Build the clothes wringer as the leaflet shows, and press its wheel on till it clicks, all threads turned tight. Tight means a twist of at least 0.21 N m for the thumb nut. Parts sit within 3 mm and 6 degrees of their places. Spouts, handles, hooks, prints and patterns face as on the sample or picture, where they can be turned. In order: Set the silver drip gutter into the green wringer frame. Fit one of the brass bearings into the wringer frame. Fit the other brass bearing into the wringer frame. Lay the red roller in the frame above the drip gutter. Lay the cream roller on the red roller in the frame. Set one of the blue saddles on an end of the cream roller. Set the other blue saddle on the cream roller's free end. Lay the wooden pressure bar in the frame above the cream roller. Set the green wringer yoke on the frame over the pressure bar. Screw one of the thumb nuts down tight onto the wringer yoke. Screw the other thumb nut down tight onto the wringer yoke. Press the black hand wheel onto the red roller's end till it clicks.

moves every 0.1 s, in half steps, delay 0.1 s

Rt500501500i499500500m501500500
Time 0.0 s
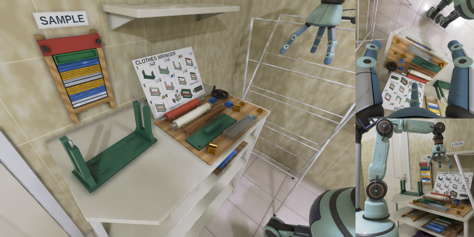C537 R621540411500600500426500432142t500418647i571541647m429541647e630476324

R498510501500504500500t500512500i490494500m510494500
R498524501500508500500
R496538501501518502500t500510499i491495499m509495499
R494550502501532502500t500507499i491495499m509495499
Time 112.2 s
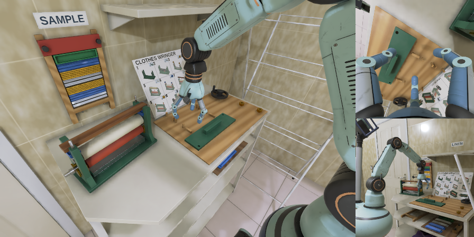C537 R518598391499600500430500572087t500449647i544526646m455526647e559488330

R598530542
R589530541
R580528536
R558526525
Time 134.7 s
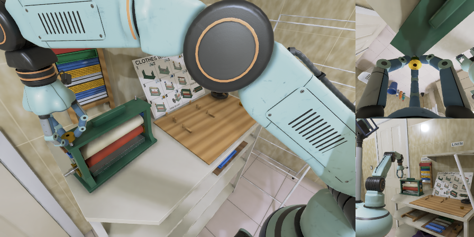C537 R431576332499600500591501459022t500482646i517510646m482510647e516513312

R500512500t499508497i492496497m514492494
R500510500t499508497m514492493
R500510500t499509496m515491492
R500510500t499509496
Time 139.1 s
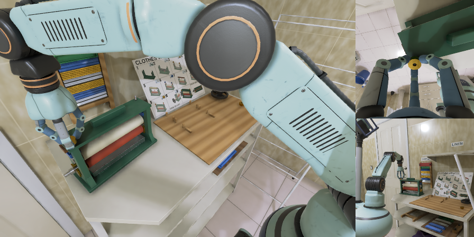C537 R431579332499600500600501502023t500481647i517509646m482509646e517513312

hold
hold
R500500500500500500500t499512495i489497495m514490492
hold
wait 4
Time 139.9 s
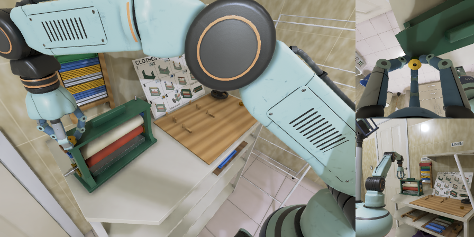C537 R431579332499600500600501497023t500481647i517509646m482509647e517513312

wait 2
R500500500500498500500t499508497i492498497m511493495
R501502502502496499500t500502499i498499499m503498499
R501502502502494499500t500499500i501501500m499501500
R500502500500488500500t500497500i503502500m497502500
R500502500500454500500t500495500i505503500m496503500
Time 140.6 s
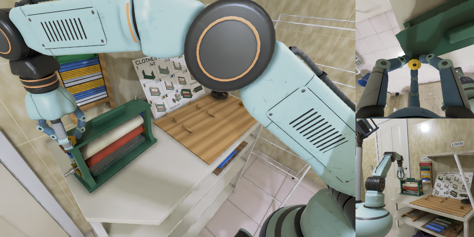C537 R431579332499600501600501500025t500479647i518510646m481510647e517513312

R500500500500416500500t500493499i506503500m495504499
R500500500500398500500t500495500i503502501m497502500
R500500500500398500500t500498500m499501500
R500500500500396500500i500501500
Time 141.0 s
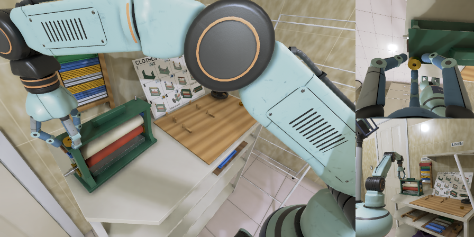C537 R431579332499600500586501550038t500473646i523513646m476513646e517513312

R500500500500396500500t500501500
R500500500500396500500
R500500500500398500500i501500500
R500500500500396500500
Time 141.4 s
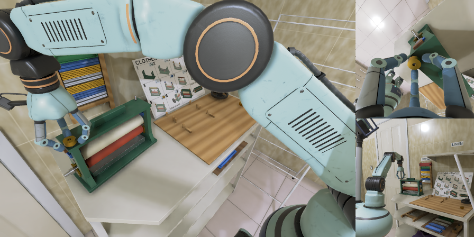C537 R431579332499600500526500596038t500473647i523514646m476513647e516513312

R500500500500396500500
R500500500500396500500
R500500500500396500500
R500500500500398500500
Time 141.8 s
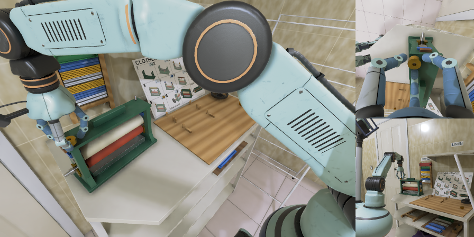C537 R431579332500600500450500587038t500473647i523513646m476513647e516514312

R500500500500396500500
R500500500500396500500
R500500500500396500500
R500500500500396500500
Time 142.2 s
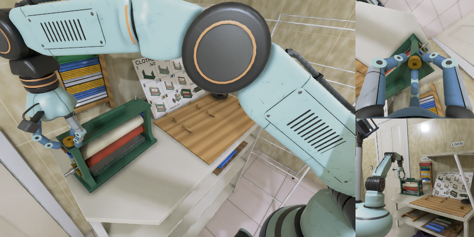C537 R431579332500600500404500527038t500473647i523513646m476513647e516514312

R500500500500398500500
R500500500500398500500
R500500500500396500500
R500500500500396500500
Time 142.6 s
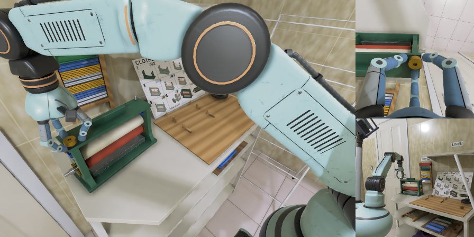C537 R431579332500600500412500452038t500473647i523513646m476513647e516514312

R500500500500396500500
R500500500500396500500
R500500500500396500500
R500500500501396502500
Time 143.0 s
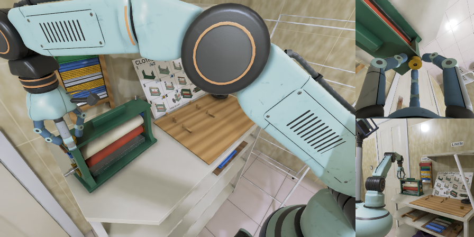C537 R431579332501600500473500404038t500473647i523513646m476513647e516514312

R500500500501396502500
R500500500500396500500
R500500500500396500500
R500500500500398500500
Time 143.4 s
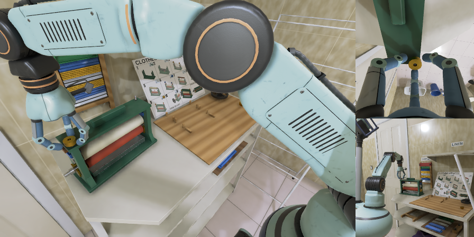C537 R431579332500600501548501412038t500473647i523513646m476513647e516513312

R500500500500404500500
R500500500500440500500
R500500500500478500500
hold
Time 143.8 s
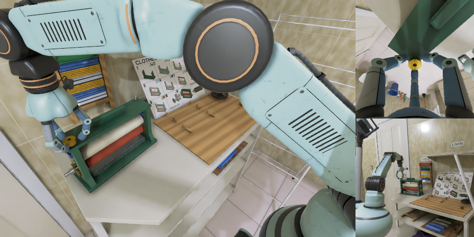C537 R431579332499600501591501459038t500473647i523513646m476513647e516513312

hold
R500500500500502500500t500505500i496498500m504498500
R500500500500504500500
R500500500500506500500t500505500i496498500m505498500
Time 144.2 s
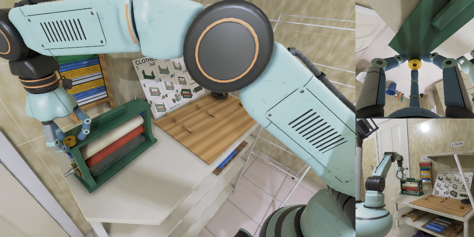C537 R431579332499600501592501460036t500474647i523513646m477513647e516513312

R500500500500506500500t500505500i496498500m505498500
R500500500500506500500t500505500i496498500m501500500
R501500502500512500500t500501500i496498500
R501502502500550500500t500502499i498499499m504497498
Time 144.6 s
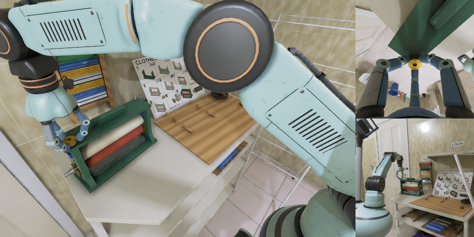C537 R431579332499600501590501456026t500480647i518511647m481512647e516513312

R500502500500590500500t500506497i494496497m509494496
R500500500500606500500t500510496i491495495m513491494
R500500500500610500500t500510496i489494495m513491494
R500500500500612500500t500511495i487494494m513490493
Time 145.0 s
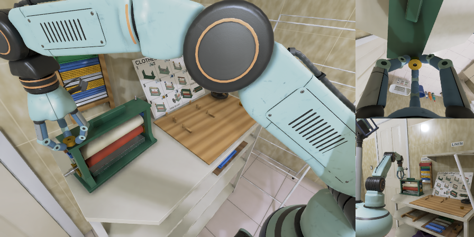C537 R431579332500600501553501415024t500481647i518509646m482512647e516513312

R500500500499612498500t500511495m513490493
R500500500499612498500
R498500501500610500500i486494493
R498500501500610500500
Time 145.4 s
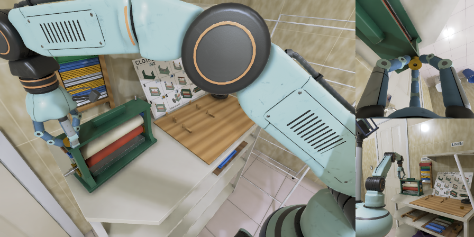C537 R431579332501600500472500404023t500481646i518509646m482511646e516514312

R500500500500610500500
R498500501500612500500
R498500501500610500500
R498500501500612500500
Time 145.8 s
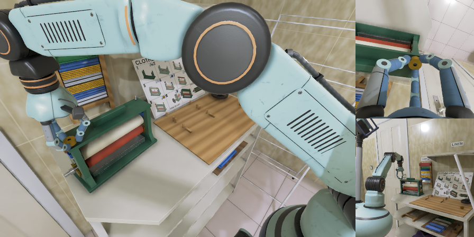C537 R431579332500600500411500455023t500481646i518509646m483511646e516514312

R498500501500612500500
R498500501500610500500
R500500503500612500500
R500500503500612500500
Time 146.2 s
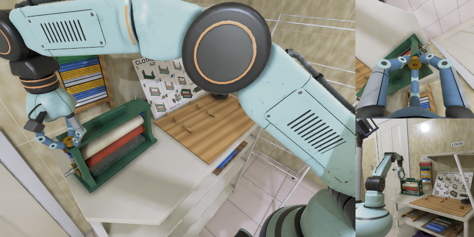C537 R431579332500600500407500536023t500481646i517509646m483511646e516514312

R500500503500610500500
R500500503500610500500
R500500503500612500500
R500500503500612500500
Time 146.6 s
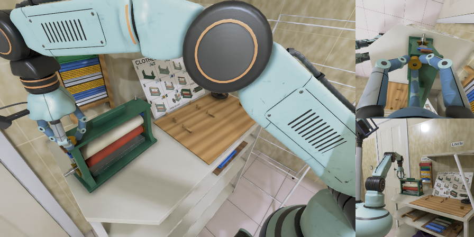C537 R431579332500600499464500593023t500481647i517509646m482510646e516513312

R500500503500612500500
R500500503500612500500
R500500503500612500500i486496494m512491494
R500500503500612500500
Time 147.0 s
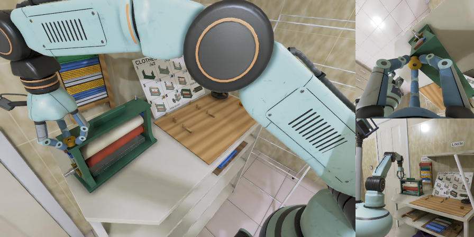C537 R431580332499600499545501589023t500481647i517509646m482510646e516513312

R500500503500612500500
R501500502502610499500
R501500502502604499500
R501500502500566500500
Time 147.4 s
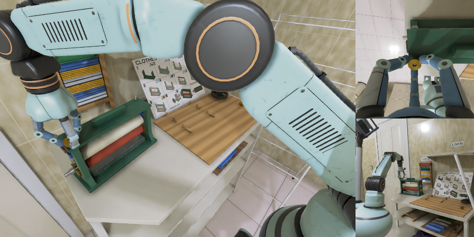C537 R431580332499600500596501526023t500481647i516510646m481510647e516513312

Rt500512495i488494494m514492493
hold
hold
R501500502500498500500t500506497i494497497m507496497
R501500502500496500500t500499500i499500500m500499500
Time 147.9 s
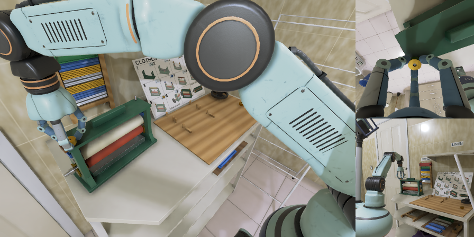C537 R431580332499600500600501498023t500481647i516510646m481510647e517513312

R500500500500494500500t500498500i502501500m498501500
R500500500500486500500t500496500i504502500m497502500
R500500500500452500500t500494500i506503500m496503500
R500500500500418500500m496503500
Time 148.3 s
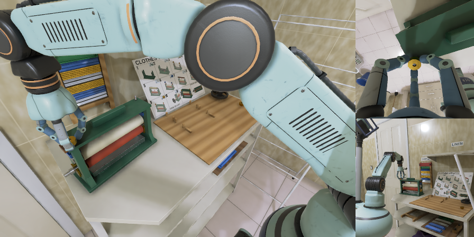C537 R431580332499600500600501503029t500478647i518511646m479511647e517513312

R500500500500400500500m499502500
R500500500501396502500
R500500500501396502500
R500500500500394500500
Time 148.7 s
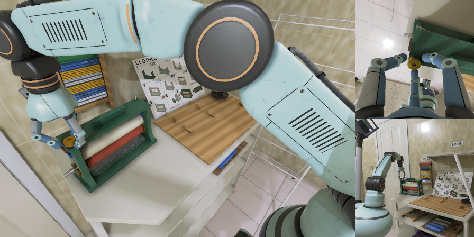C537 R431580332499600500575501566038t500473647i523513646m476514647e517513312

R500500500500394500500
R498500501500396500500
R500500500500396500500
R500500500500396500500
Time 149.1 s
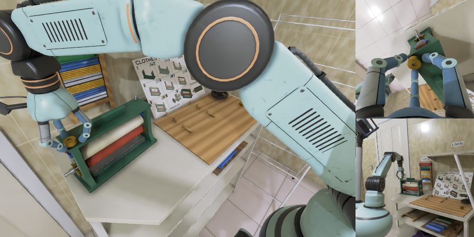C537 R431579332499600500507500600038t500473647i523513646m476514647e516513312

R500500500500396500500
R500500500500396500500
R500502500500396500500
R500500500500394500500
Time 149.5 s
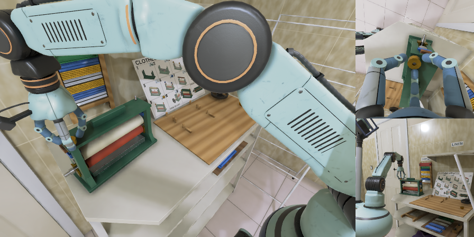C537 R431579332500600500435500576038t500473647i523513646m476514647e516514312

R500500500500396500500
R500500500500396500500
R500500500500396500500
R500500500500396500500
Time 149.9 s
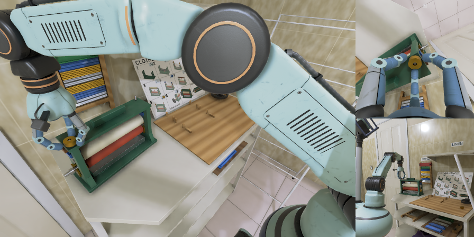C537 R431580332500600500400500507038t500473647i523513646m476514647e516514312

R500500500500398500500
R500500500500398500500
R500500500501396502500
R500500500501396502500
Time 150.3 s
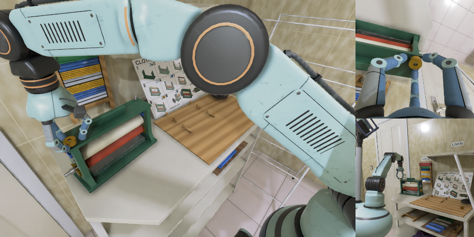C537 R431580332501600500424500435038t500473647i523513646m476514647e516514312

R500500500500396500500
R500500500500398500500
R500500500500396500500
R502500499500396500500
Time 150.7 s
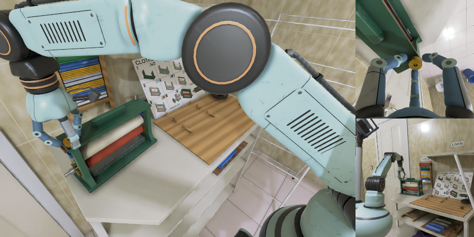C537 R431580332500600500492500400038t500473647i523513646m476514647e516514312

R500500500500396500500
R500500500500398500500
R500500500500398500500
R500500500501404502500
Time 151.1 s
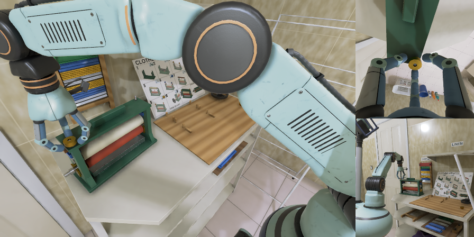C537 R431580332500600500565500424038t500473647i523513646m476514647e516514312

R500500500501438502500
hold
hold
R500500500500500500500
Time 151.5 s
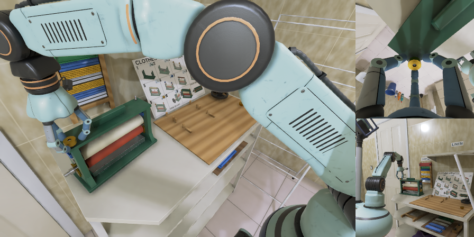C537 R431580332499600501592501461038t500473647i523513646m476514647e516513312

hold
Rt500506500i497498501m505497500
R500500500500502500500
R500500500500504500500t500506500i496498500m505497500
R500500500500506500500t500506500i495497500m505497500
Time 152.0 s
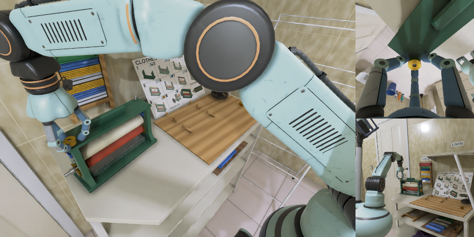C537 R431580332499600501592501460030t500478647i521512647m480512647e516513312

R500500500500506500500t500506500i495497500m501499500
R500500500500506500500t500500499i495497500
R500500500500512500500t500504498i497498498m505497498
R500500500500550500500t500508496i492496495m511493495
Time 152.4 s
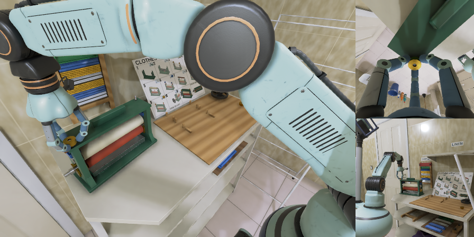C537 R431579332499600501589501455026t500480647i517510648m481511648e516513312

R500500500500590500500t500510496i490495495m513492494
R500500500500608500500t500510496i489495495m512491494
R500500500500610500500t500510496i487494494m513490493
R500500500500610500500t500511495i486494493m514489492
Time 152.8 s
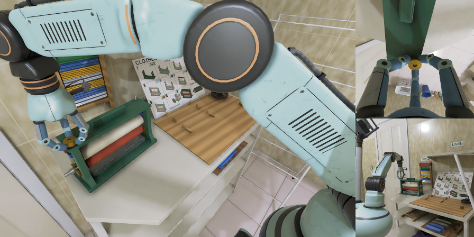C537 R431580332500600501544501410023t500482647i518509646m483512647e516513312

R498500501500610500500i485494493m515488492
R498500501498612501500t500511495
R498500501498612501500m514488492
R498500501499610498500
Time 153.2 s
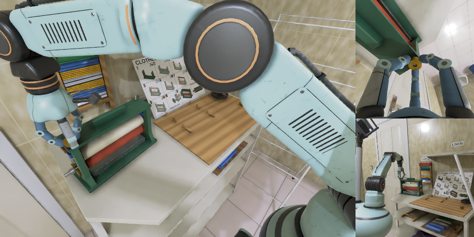C537 R431580332500600500463500407023t500482646i518509646m483511647e516513312

R498500501499610498500
R497500503500610500500
R497500503500612500500
R497500503500612500500i484495492m513488492
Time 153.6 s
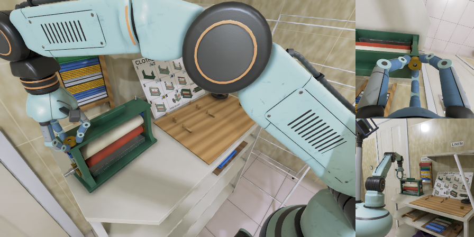C537 R431580332500600500407500464023t500481647i518509646m483511647e516514312

R498500504500612500500
R500500503500614500500
R500500503500612500500
R501500504500612500500t500512495i484496493
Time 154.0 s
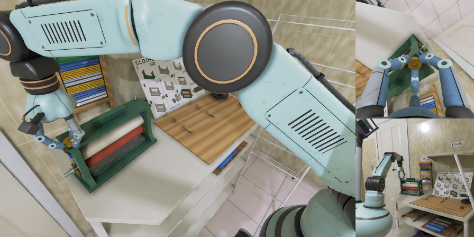C537 R431580331500600500411500545023t500481647i517509646m483510647e516514312

R501500504500612500500
R501500504500612500500
R501500504500612500500
R501500504500610500500
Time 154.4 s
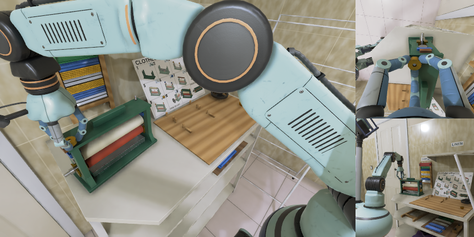C537 R431580332499600500474500597023t500481647i517509646m483510647e516513312

R503500503500610500500
R503500503500612500500
R501500502500612500500
R501500502500612500500
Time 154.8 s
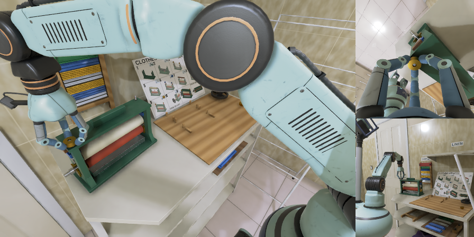C537 R431580332499600500554501584023t500481647i517509646m482510647e517513312

R501500502500610500500
R501500502499612498500
R503500500499602498500
R502500499502564499500
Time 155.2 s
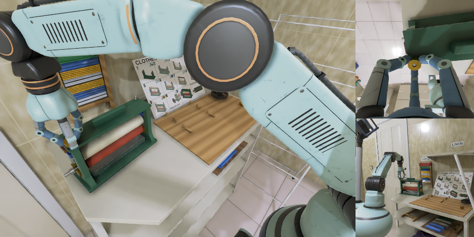C537 R431580332499600500599501517023t500481647i516509646m482510647e516513312

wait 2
R500500500500500500500
Rt500509496i490497495m512492494
R500500500500498500500t500503499i497499499m504497499
R500500500500496500500t500499500i501500500m499500500
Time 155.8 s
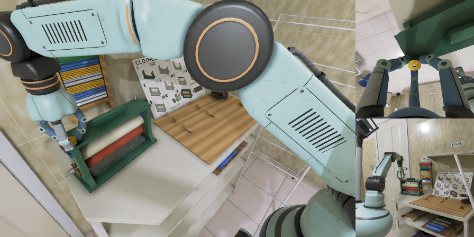C537 R431580332499600501600501498023t500481647i516510646m481510647e516513312

R500500500500494500500t500497500i503501500m497501500
R500500500500488500500t500495500i504502500m496502500
R500500500500454500500t500493500i506504500m495504499
R500500500500416500500i505503500m497503499
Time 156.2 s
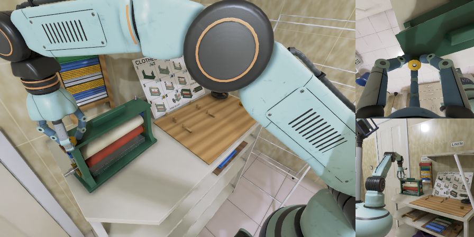C537 R431580332499600500600501503029t500478647i519511646m479511647e516513312

R500500500500400500500m499501499
R500500500500396500500t500500499
R500500500500396500500
R500500500500398500500
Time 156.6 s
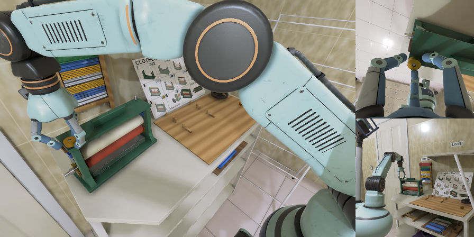C537 R431580332499600500574500567039t500473647i523514646m476513646e516513312

R500500500498396501500
R500500500498396501500
R500500500501396502500
R500500500501396502500
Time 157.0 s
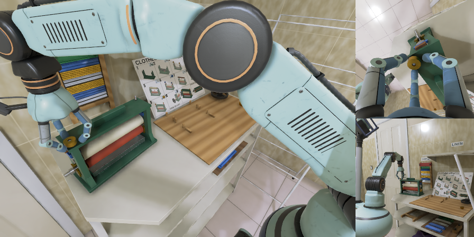C537 R431580332499600499506501600038t500473646i524514646m476513646e516513313

R500500500500396500500
R500500500500396500500
R500500500500396500500
R500500500500396500500
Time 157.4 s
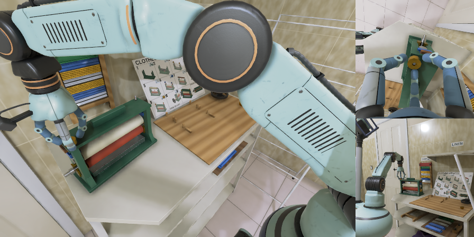C537 R431580332499600499434500575038t500473646i524514646m476513646e516513313

R500500500500398500500
R500500500500398500500
R500500500500398500500
R500500500500396500500
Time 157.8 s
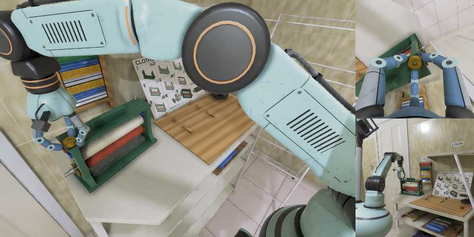C537 R431580332500600499400500507038t500473646i524514646m476513646e516514313

R500500500501396502500
R500500500501396502500
R502500499500398500500
R500502500500398500500
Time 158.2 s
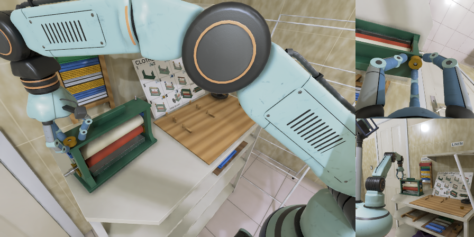C537 R431580332500600500425500434038t500473646i524514646m476513646e516514312

R500500500500398500500
R500500500500396500500
R500500500501396502500
R500500500501396502500
